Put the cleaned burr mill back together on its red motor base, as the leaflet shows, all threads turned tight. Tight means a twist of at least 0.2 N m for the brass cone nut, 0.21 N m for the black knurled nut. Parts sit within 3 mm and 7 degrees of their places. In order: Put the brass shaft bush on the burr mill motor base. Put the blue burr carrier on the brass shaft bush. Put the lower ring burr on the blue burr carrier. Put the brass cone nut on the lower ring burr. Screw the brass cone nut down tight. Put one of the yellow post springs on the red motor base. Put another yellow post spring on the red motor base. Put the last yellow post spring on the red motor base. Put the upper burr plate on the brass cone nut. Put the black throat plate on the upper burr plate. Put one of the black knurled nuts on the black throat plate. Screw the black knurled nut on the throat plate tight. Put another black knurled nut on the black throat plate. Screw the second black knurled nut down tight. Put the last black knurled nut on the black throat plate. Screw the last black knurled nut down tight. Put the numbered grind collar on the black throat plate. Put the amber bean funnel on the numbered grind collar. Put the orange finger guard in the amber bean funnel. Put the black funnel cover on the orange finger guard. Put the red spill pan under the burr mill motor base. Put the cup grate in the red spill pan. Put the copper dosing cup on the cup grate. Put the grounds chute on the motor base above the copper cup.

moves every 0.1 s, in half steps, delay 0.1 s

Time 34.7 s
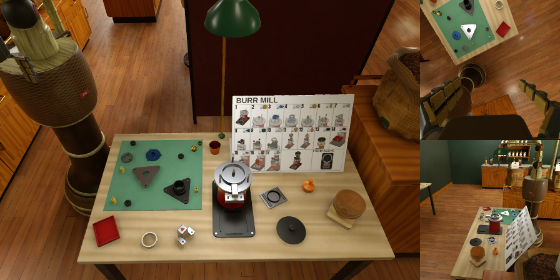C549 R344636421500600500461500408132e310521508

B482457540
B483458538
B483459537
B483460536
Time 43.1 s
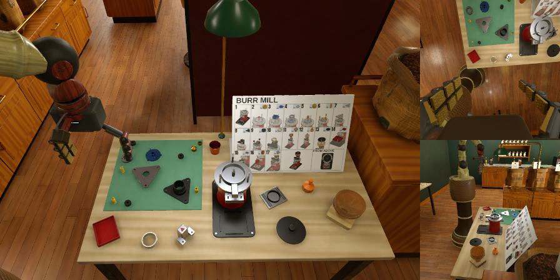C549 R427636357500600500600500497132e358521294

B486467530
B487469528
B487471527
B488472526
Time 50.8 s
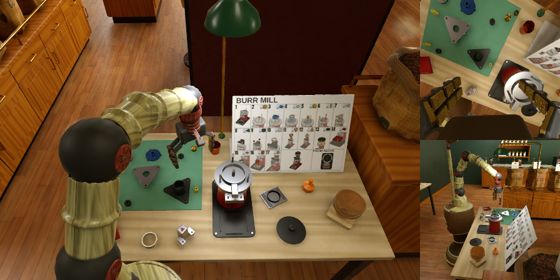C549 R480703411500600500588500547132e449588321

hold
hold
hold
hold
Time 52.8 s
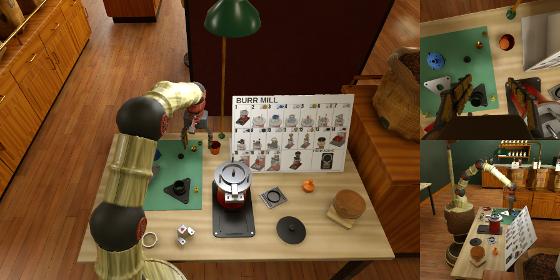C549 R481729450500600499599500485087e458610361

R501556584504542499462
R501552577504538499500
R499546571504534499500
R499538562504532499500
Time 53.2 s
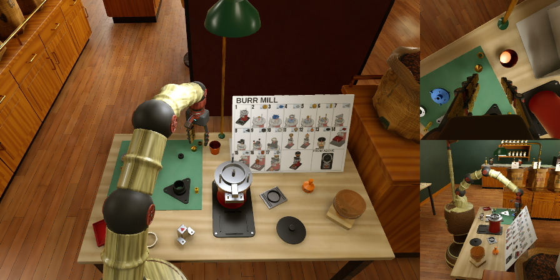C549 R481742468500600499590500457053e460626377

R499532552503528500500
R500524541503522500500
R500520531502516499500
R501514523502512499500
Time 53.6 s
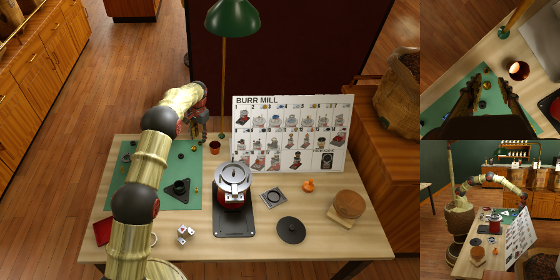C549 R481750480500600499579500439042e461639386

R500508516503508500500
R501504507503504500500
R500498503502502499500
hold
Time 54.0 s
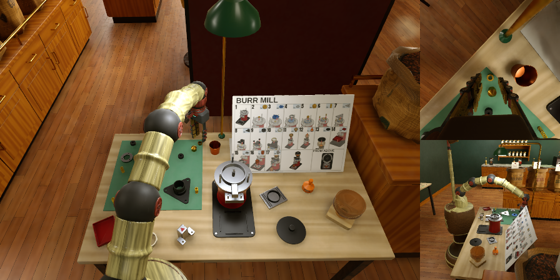C549 R481753484500600500575500434042e461644389

R499498498
hold
hold
hold
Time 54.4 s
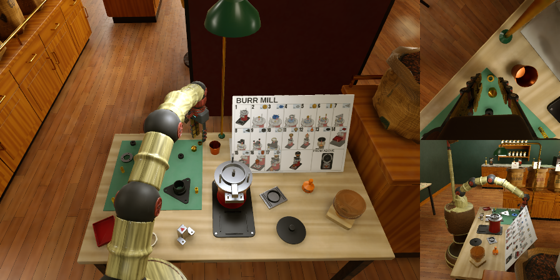C549 R481754484500600500575500434042e461644389

hold
R499494496
R498492494
hold
R499494496
R500494497
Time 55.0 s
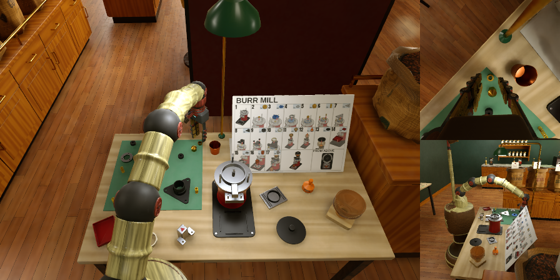C549 R481753484500600500575500434042e461644389

hold
R500498497
R499508496
R498520494501502502500
R498530494
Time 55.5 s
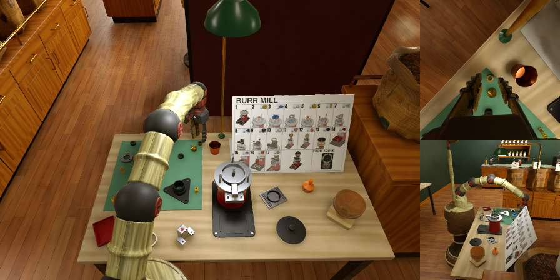C549 R481754484500600500575500434042e461644389

R499532496500500500500
R500526497
R499516498
R499508496
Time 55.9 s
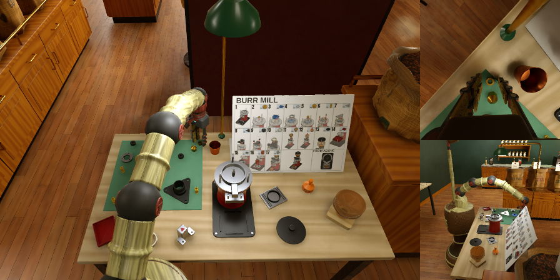C549 R481761484500600500575500433042e462647390

R499502496
hold
R499496498500500500468
hold
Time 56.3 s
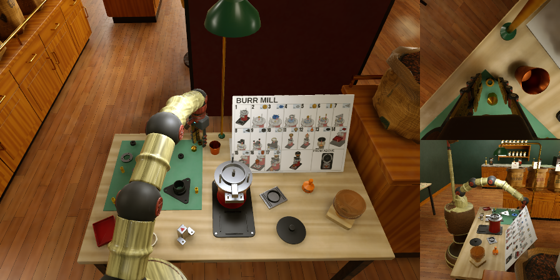C549 R481763484500600500575500433042e462648390

hold
hold
hold
hold
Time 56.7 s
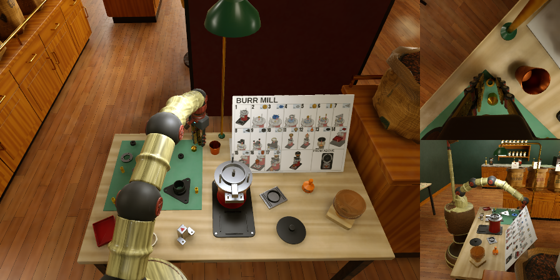C549 R481763484500600500575500433030e462648390

hold
hold
hold
hold
R501480494
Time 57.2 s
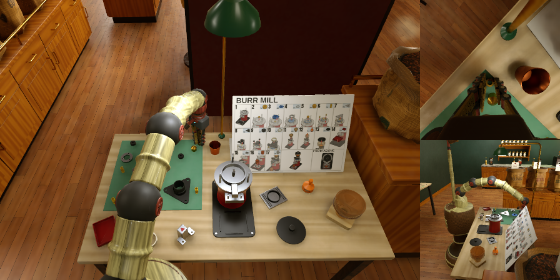C549 R481763484500600500575500433020e462648390

R501462489
R503438472
R506426451
R511422429
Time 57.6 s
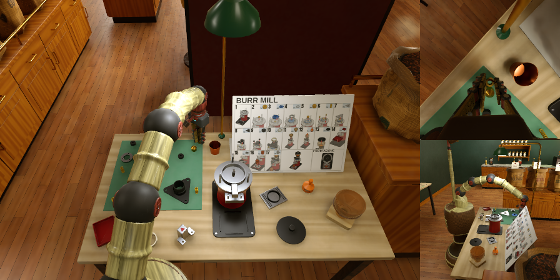C549 R481757481500600500575500433020e462642387

R516428415
R520432411498498501500
R523434411
R526432412497498500500
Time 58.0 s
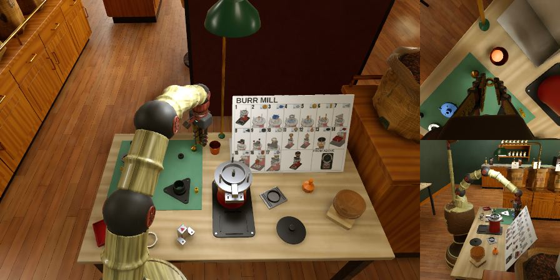C549 R485740463500600501575501434020e462623374

R529432412
R534432415
R537434416
R541432417497498500500
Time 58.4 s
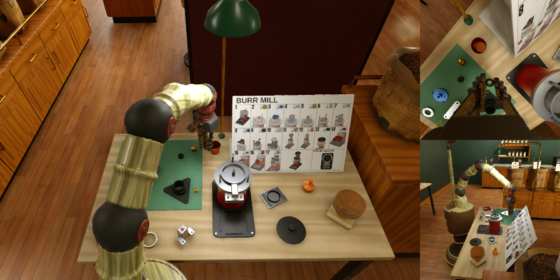C549 R491728447500600501576501435020e462609358

R544434418
R549442418
R555452416
R559460418
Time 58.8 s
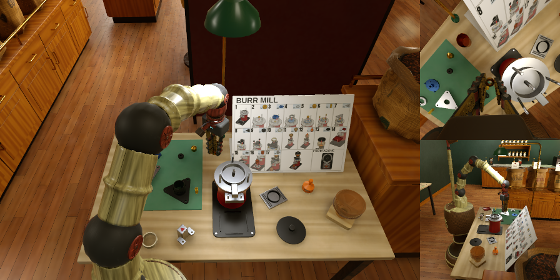C549 R501714428500600501576501435020e463599343

R560466422498498501500
R553476436
R545484448
R532496463
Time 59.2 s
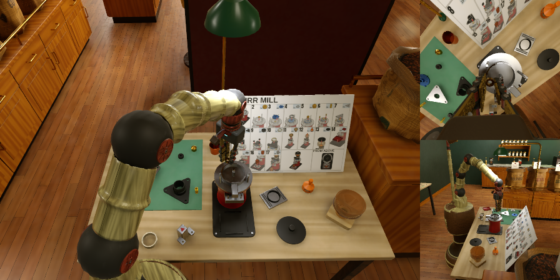C549 R513709413499600501577501436020e465594332

R521504475
R513506484
R506504492
hold
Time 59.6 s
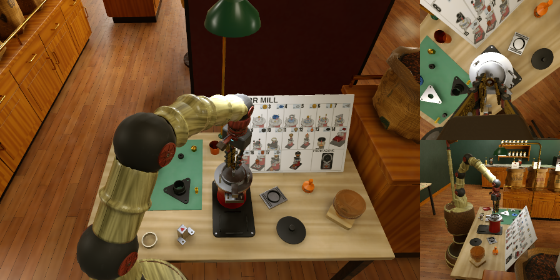C549 R517710408499600500577501436020e466594330

R499498496
hold
hold
R500498497
R501502494502500499500
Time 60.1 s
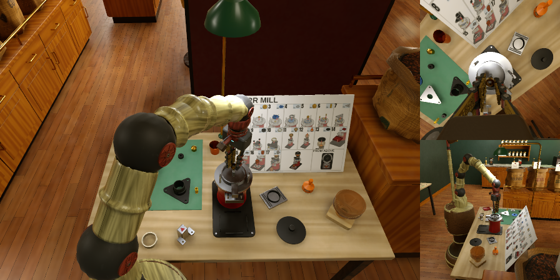C549 R517710408499600500577500436020e466594330

R501504492
R501506492502500499500
R501506494
R500508497
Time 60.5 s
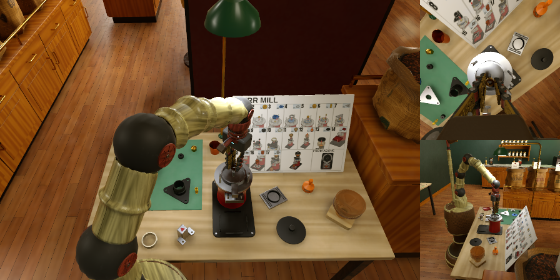C549 R518712407500600501577500436020e466594330

R499508498
R499508498
R499506498
R500506497
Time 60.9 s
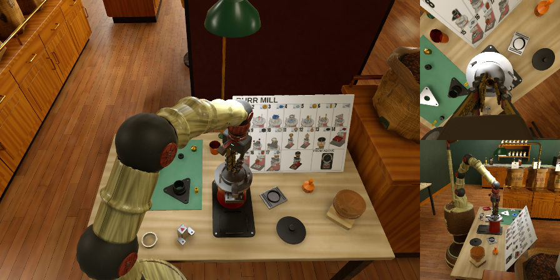C549 R518714407500600501577500436020e467594331

R499508496
R499508496
R499508498
R499508498
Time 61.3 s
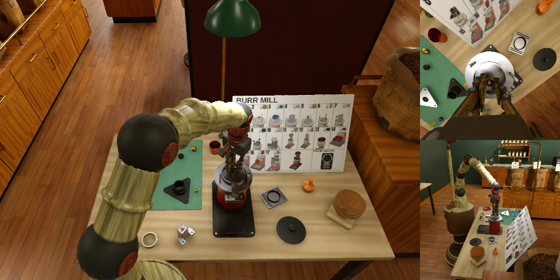C549 R518716407500600501577500436020e467595331

R499508498
R499506496
R499506496
R500508497
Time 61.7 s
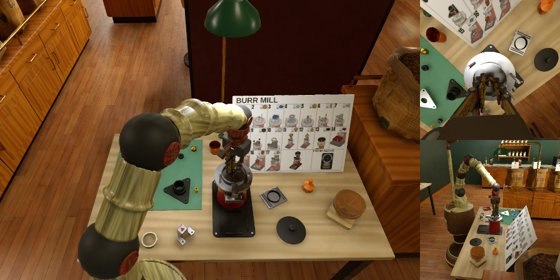C549 R518719408500600501577500436020e468596332

R500508497
R499508496
R497508497
R497508497
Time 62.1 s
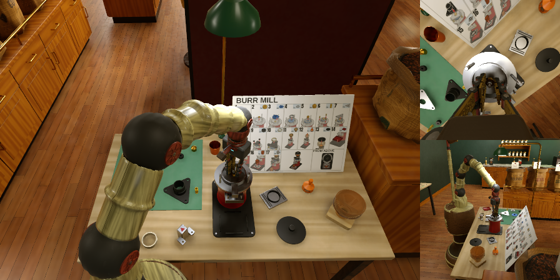C549 R518721407500600501577500436020e469596333

R500508497
R500506497
R500506497
R499504496
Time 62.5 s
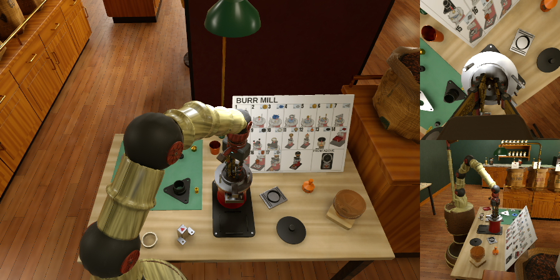C549 R518724407500600501577500436020e469597334

hold
hold
R500496497
hold
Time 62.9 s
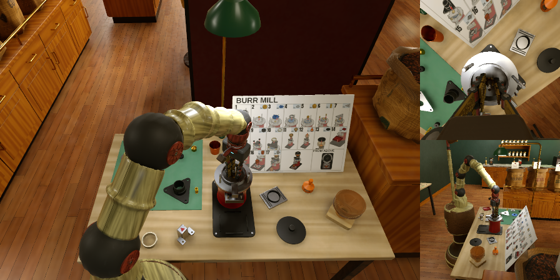C549 R518724407500600501577500436020e469597334

hold
hold
R499496498502500499510
hold
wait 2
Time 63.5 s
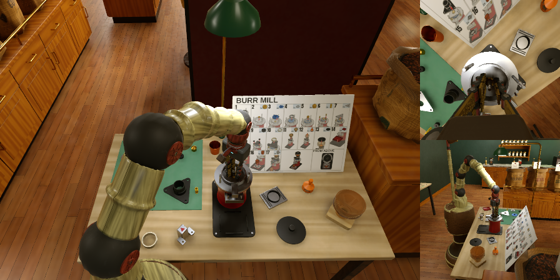C549 R518724408500600501577500436020e469597334

hold
hold
hold
hold
R499484496
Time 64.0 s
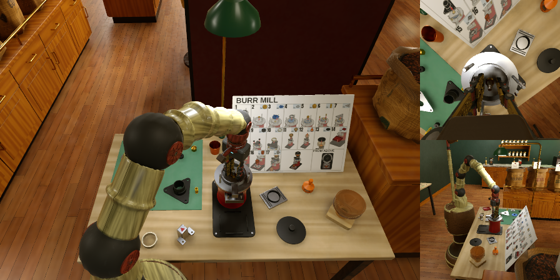C549 R518724408501600501577500436030e469597334

R497468497
R493444501500498500500
R485430507498498501503
R471438516498494501500
